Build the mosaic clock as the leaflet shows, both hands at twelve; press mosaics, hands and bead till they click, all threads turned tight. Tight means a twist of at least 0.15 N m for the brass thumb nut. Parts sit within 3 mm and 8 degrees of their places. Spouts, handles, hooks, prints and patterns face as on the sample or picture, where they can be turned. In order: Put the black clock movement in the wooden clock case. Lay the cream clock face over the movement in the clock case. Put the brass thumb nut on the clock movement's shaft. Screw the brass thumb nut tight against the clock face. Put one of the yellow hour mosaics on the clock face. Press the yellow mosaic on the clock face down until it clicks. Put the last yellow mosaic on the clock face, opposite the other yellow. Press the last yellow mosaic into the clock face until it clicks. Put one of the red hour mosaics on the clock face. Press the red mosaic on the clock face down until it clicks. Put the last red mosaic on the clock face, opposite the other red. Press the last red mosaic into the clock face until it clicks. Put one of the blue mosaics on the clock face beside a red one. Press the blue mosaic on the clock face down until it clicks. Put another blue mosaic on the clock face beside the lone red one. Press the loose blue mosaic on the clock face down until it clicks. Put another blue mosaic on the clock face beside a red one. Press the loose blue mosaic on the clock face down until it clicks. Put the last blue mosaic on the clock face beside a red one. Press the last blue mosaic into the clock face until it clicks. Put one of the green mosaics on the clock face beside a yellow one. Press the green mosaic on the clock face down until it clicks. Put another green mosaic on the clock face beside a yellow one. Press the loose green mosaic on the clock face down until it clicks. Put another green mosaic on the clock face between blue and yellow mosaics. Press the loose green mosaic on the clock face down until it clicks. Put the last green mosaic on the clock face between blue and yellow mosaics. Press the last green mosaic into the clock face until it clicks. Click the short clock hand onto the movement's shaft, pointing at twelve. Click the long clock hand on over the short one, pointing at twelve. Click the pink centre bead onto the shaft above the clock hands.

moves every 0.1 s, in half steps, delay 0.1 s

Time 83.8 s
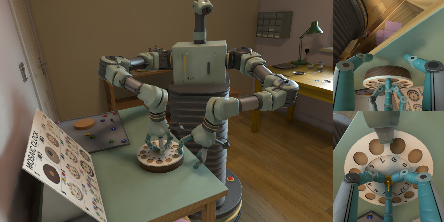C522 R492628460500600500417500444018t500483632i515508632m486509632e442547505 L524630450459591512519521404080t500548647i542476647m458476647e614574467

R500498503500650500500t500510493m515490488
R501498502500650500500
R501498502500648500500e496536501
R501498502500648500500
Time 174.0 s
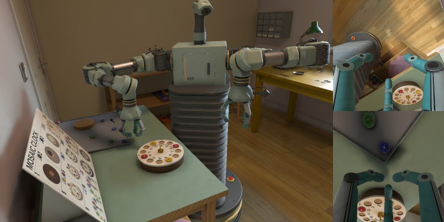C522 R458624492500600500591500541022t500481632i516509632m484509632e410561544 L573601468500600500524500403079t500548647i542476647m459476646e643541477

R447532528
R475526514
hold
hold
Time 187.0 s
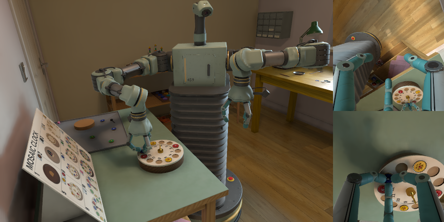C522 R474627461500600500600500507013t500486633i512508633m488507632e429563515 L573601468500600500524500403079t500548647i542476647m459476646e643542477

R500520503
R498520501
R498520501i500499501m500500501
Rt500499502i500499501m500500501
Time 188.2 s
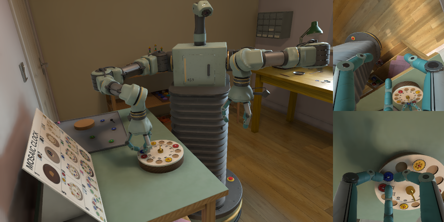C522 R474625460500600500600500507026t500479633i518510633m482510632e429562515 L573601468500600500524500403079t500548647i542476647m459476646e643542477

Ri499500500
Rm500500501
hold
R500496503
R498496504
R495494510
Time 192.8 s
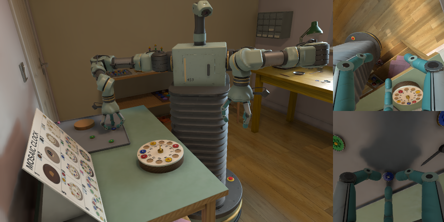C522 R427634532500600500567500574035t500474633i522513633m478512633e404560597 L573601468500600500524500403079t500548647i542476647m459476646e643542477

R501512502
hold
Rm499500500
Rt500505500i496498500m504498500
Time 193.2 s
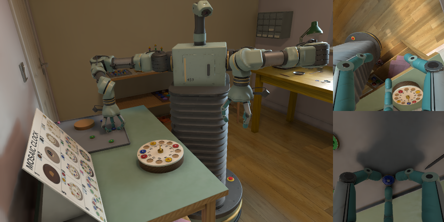C522 R427637532500600500566500575035t500474633i522513633m478513633e404560597 L573601468500600500524500403079t500548647i542476647m459476646e643542477

hold
Rt500505500i496498500m504497500
Rt500503500i496498500m504497500
Rt500503500i496497500m504497500
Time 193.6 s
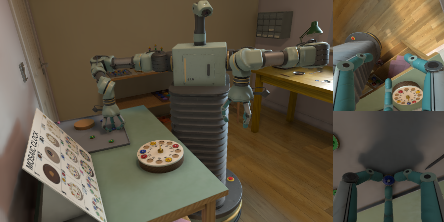C522 R427637532500600500566500575028t500478633i519511632m481511632e404560597 L573601468500600500524500403079t500548647i542476647m459476646e643542477

Rt500499500i500499500m501500500
Rt500500499i497498498m503499498
Rt500501498i496498497m504498497
Rt500503499m504498498
hold
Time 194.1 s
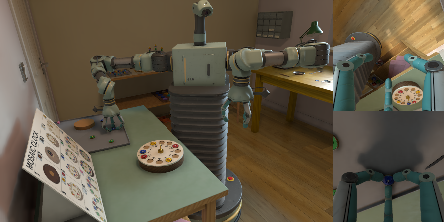C522 R427637532500600500566500575024t500479632i518510632m484509632e404560596 L573601468500600500524500403079t500548647i542476647m459476646e643542477

Ri496498499
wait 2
R503494503
R503484503
R503462500
R506438492
R522424465
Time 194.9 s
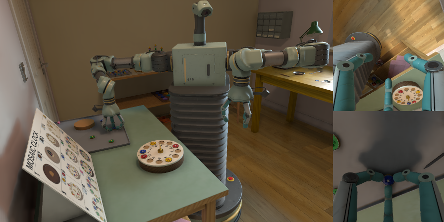C522 R427635532500600500566500575024t500479632i517510632m484509632e404560597 L573601468500600500524500403079t500548647i542476647m459476646e643542477

R541422432500498500500
R562440398
R578464376e494490332 Le499504498
R596484373500498500500e508488318
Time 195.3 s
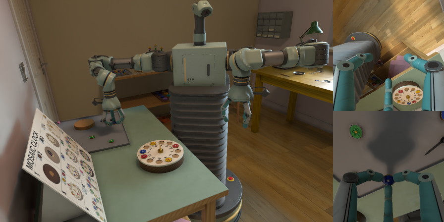C522 R432624524500600500565500576024t500479632i517510632m484509632e403559587 L573601468500600500524500403079t500548647i542476647m459476646e643542477

R613494380
R630496397498496501500
R642496413
R652496431500496500500
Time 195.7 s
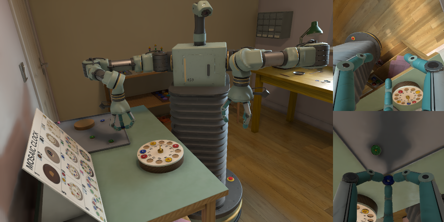C522 R449622503500600501565500576024t500479632i517510632m484509632e405558558 L573601468500600500524500403079t500548647i542476647m459476646e643542477

R657498440500496500500
R657498440
R652498434499496498500
R642498426
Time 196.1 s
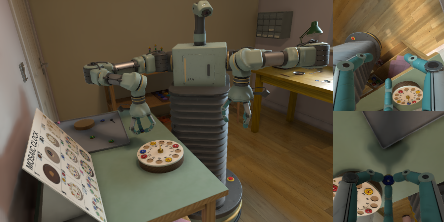C522 R473622492499600501563500578024t500479632i517510632m484509632e416559532 L573601468500600500524500403079t500548647i542476647m459476646e643542477

R629500422
R608504429500498500500i497497498m503498499
R585508442
R553512464
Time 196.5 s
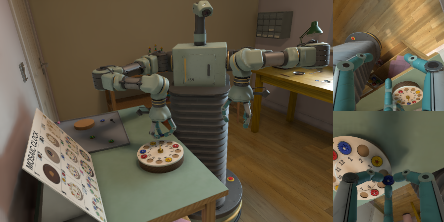C522 R495622480500600501562500579024t500479632i517510632m484509632e433561512 L573601468500600500524500403079t500548647i542476647m459476646e643542477

R527514482
hold
hold
R498500501
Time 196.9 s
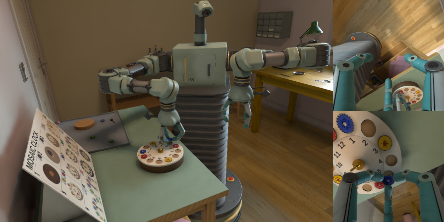C522 R502625475500600501562499579024t500479632i518509632m484509633e440562506 L574601468500600500524500403079t500548647i542476647m459476646e643542477

R498498501499500498500
hold
hold
hold
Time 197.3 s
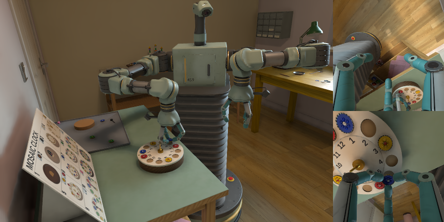C522 R502625475500600501562500579024t500479632i518509632m484509633e439563506 L573601468500600500524500403079t500548647i542476647m459476646e643542477

hold
R500498503
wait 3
Rm503497498
R498498504
hold
hold
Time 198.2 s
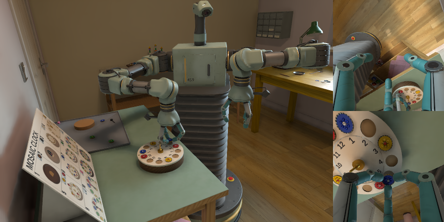C522 R502625475500600500562499579024t500479632i518509632m483508632e439563506 L573601468500600500524500403079t500548647i542476647m459476646e643542477

hold
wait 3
R498502501500496500500
R498504501500494500500
R500510503500492500500
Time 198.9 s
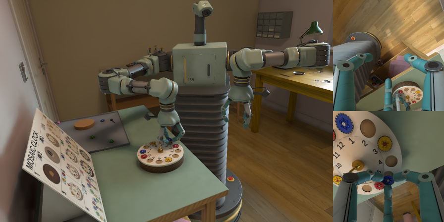C522 R502625475500600500561499579024t500479633i517509632m483508632e439563506 L573601468500600500524500403079t500548647i542476647m459476646e643542477

R500514503
R500514503
R500510503t500502499i497498499m502499499
R500506503t500501500i499499500m501499500
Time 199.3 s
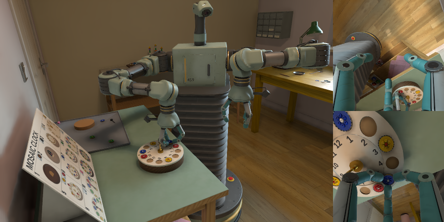C522 R502628475500600501558499581024t500479633i517509632m483508632e439564507 L573601468500600500524500403079t500548647i542476647m459476646e643542477

Rt500499500i501500500m499500500
Rt500498500i502501500m498501500
Rt500497500i503502500m498501500
Rm498501500
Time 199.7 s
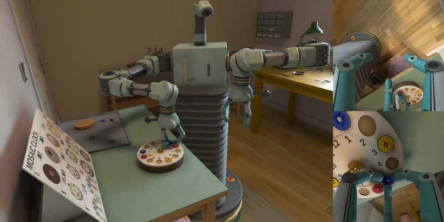C522 R502628475500600501558499581027t500478632i519510633m482509633e439565507 L573601468500600500524500403079t500548647i542476647m459476646e643542477

Rm498501500
hold
Ri501500500
Rm499501500
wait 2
R500490503
R500486503t500505500i496499500m504499500
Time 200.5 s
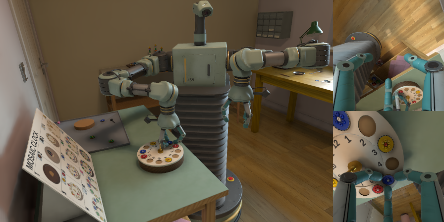C522 R502628475500600501559499581031t500476633i521511632m480510632e439565507 L573601468500600500524500403079t500548647i542476647m459476646e643542477

R500484503
Rt500505500i496498500m504498500
Rt500504500i496498500m504498500
Rt500503500i496498500m504498500
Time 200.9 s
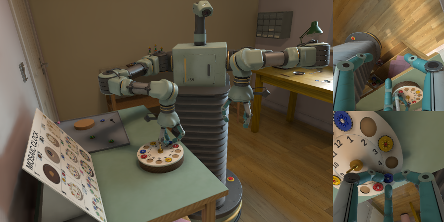C522 R502627475500600501559499581022t500481633i517510632m484509632e439564506 L573601468500600500524500403079t500548647i542476647m459476646e643542477

Rt500501500i498499500m501500500
Rt500504497i494496496m506496496
Rt500502500i498499500m501499500
Rt500503498i495497497m505497497
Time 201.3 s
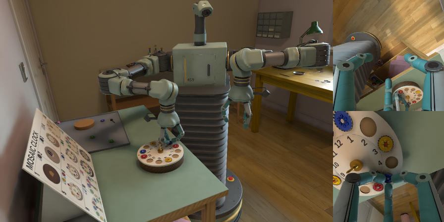C522 R502627475500600501558499581012t500485631i512507631m488507631e439564507 L573601468500600500524500403079t500548647i542476647m459476646e643542477

Rt500500502i501501502m499501502
hold
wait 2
R498500501
R498506501
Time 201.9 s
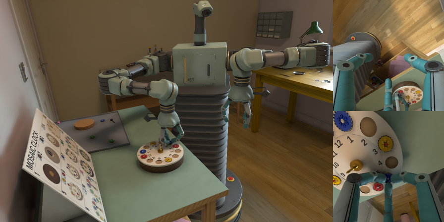C522 R502627475500600501559499581012t500486633i512507632m488507632e439564507 L573601468500600500524500403079t500548647i542476647m459476646e643542477

R500512503
R500518503
R500520503m499500500
R500522503t500499501
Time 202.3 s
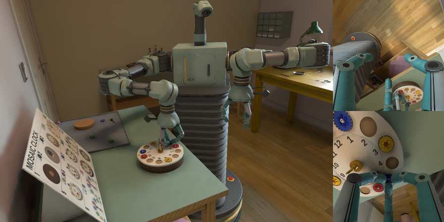C522 R502627475500600500559500581012t500486632i512507632m488507632e439564507 L573601468500600500524500403079t500548647i542476647m459476646e643542477

Rm499500501
Rt500493502i505503502m494503502
R498514504t500492502i506503502m493504502
R498508504t500491503i507504503m492504503
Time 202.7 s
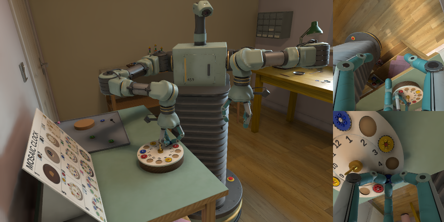C522 R502628475500600500559500581013t500485630i513507630m488507630e439565507 L573601468500600500524500403079t500548647i542476647m459476646e643542477

R498494504t500491505i508505505m492505504
R498482504t500493505i508504505m493504504
R498476504i507504504m498501501
R500474503t500501500i500500501m502499500
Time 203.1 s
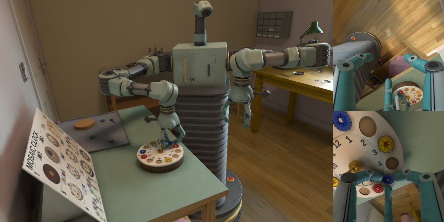C522 R502627475500600501558499581032t500476634i520511634m479512634e439564507 L573601467500600500524500403079t500548647i542476647m459476646e643542477

Rt500504498i497499499m503498499
Ri496498498
hold
hold
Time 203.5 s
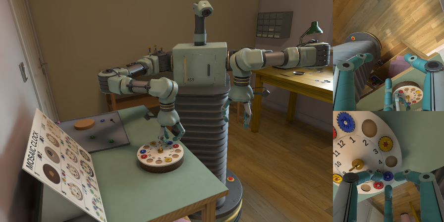C522 R502625475500600501559499581026t500479633i518511633m482510633e439562507 L573601468500600500524500403079t500548647i542476647m459476646e643542477

R494494502
R486492505
R461492507
R435494511500502500500t500495500i504502500m496502500
R398496514500508500500i505503500m496503500
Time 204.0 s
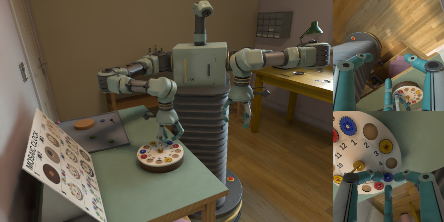C522 R500624475500600501558499581025t500480633i518510633m482510633e437562508 L574601468500600500524500403079t500548647i542476647m459476646e643542477

R370496518500516500500
R347498522500528500500i502501500
R335498524500538500500
R330498527500548500500
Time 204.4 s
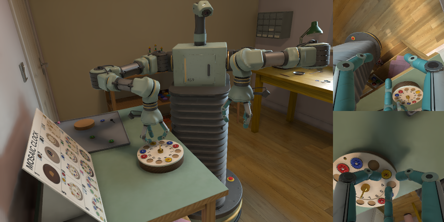C522 R481624477500600500564499577035t500475633i522513633m478513633e425561520 L573601468500600500524500403079t500548647i542476647m459476646e643542477

R328498525500556500500
R328498525500562503500
R330498524500568503500
R330498524500572503500
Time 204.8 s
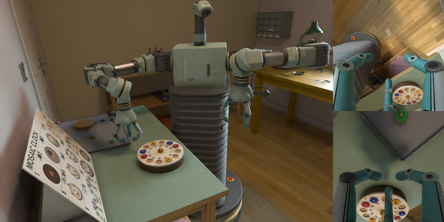C522 R453624481501600500584499555035t500474633i522513633m478513633e412561539 L573601468500600500524500403079t500548647i542476647m459476646e643542477

R330496524500574500500e471494576
R328496525500576500500
R328496525500576500500
R331498526500574503500
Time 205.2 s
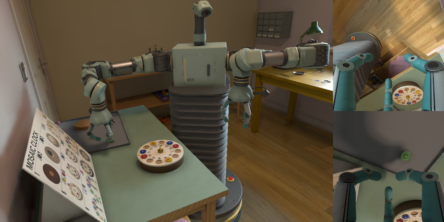C522 R425624485501600500599499517035t500475633i522513633m478513633e407560553 L573601468500600500524500403079t500548647i542476647m459476646e643542477

R331498526500572503500
R330498524500568503500
R330498524498562501500
R335500524498556501500
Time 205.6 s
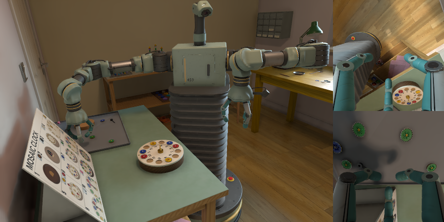C522 R397624488501600500597499476035t500475633i522513633m478513633e405560558 L573601468500600500524500403079t500548647i542476647m459476646e643542477

R347506522500548503500
R375518519501538502500
R406530514501530502500
R446532508
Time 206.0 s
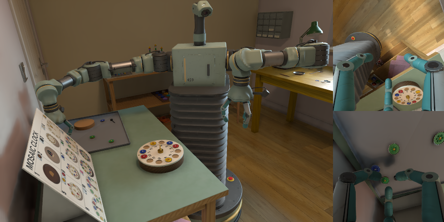C522 R371626492501600500586499449035t500474633i522513633m478513633e407561553 L573601468500600500524500403079t500548647i542476647m459476646e643542477

R477524504500510503500
R494512502
hold
hold
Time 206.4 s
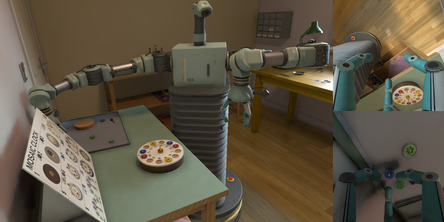C522 R364631493501600500581500442035t500475633i522513633m478513633e409564547 L573601468500600500524500403079t500548647i542476647m459476646e643542477

hold
hold
hold
R506496500
R508494501
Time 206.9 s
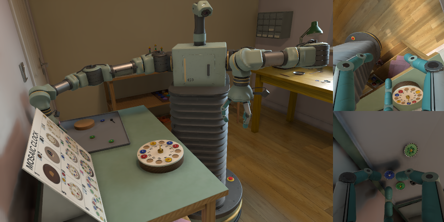C522 R364631493500600500581500442035t500475633i522513633m478513633e409564547 L573601468500600500524500403079t500548647i542476647m459476646e643542477

hold
hold
hold
hold
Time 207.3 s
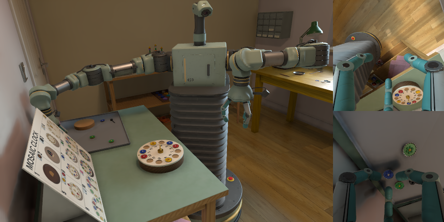C522 R365631492500600500581500442035t500475633i522513633m478513633e409564547 L573601468500600500524500403079t500548647i542476647m459476646e643542477

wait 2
R503502503
R503510503
R503522503
R504530502
R504528502
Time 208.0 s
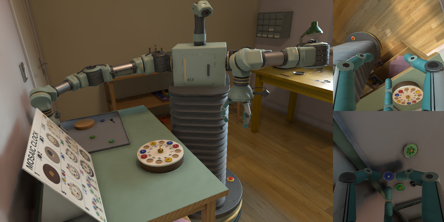C522 R365633492500600500581500442035t500475633i522513633m478513633e409565547 L573601468500600500524500403079t500548647i542476647m459476646e643542477

R504520502
R504510502
hold
hold
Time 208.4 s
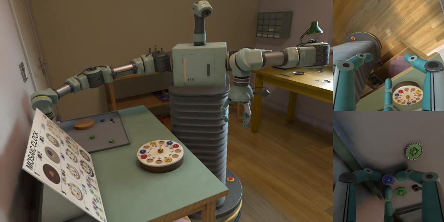C522 R365636492500600500581500442035t500475632i522513633m478513633e409567546 L573601468500600500524500403079t500548647i542476647m459476646e643542477

Rt500505500i496498500m504497499
Rt500506500
Ri496498500m505497500
Rt500503500i496498500m504498500
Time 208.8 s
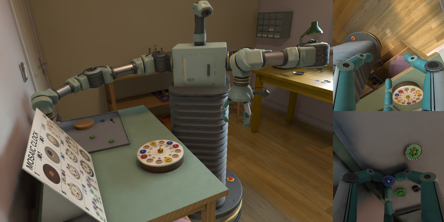C522 R365637492500600500581500442028t500480632i520511632m481511632e409567546 L573601468500600500524500403079t500548647i542476647m459476646e643542477

Rt500499500i496498500m504498500
Ri498499499m502499499
Rt500501498i497498497m504498497
R501500504
Rt500503499i496498498m504498498
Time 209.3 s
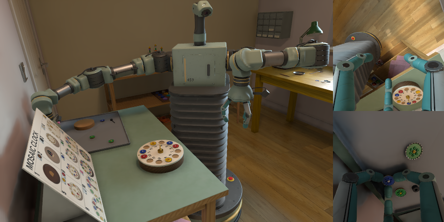C522 R365637492500600500581500442024t500480632i518510632m483509632e409567546 L573601468500600500524500403079t500548647i542476647m459476646e643542477

hold
Rm503498499
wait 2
R503492503
R503482503
R504458502
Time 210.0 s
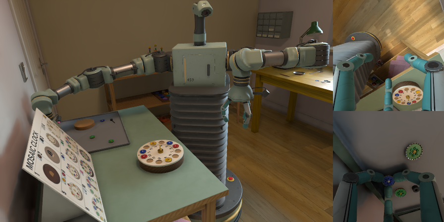C522 R365637492500600500581500442024t500480632i518510632m483509632e409567546 L573601468500600500524500403079t500548647i542476647m459476646e643542477

R508430501
R530402495500498500500
R557388490500496500500
R599406480500492500500
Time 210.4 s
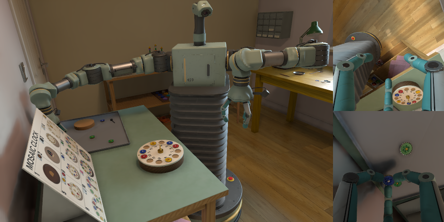C522 R367626492500600500582500442024t500480632i517510632m483509632e408563548 L573601468500600500524500403079t500548647i542476647m459476646e643542477

R634438474500490500500
R660470467500486500500
R668486465500484500500
R671494462499480498500
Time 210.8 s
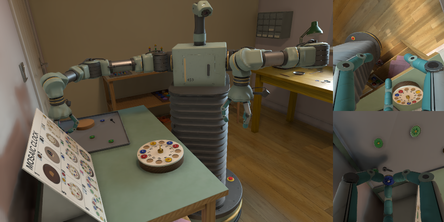C522 R387616487499600500585500447024t500480632i517510632m483509632e406558555 L573601468500600500524500403079t500548647i542476647m459476646e643542477

R673496463500478497500e511500467
R673496463500474497500e516498451
R673496463502474499500
R673498463500472500500i498498499m504498498
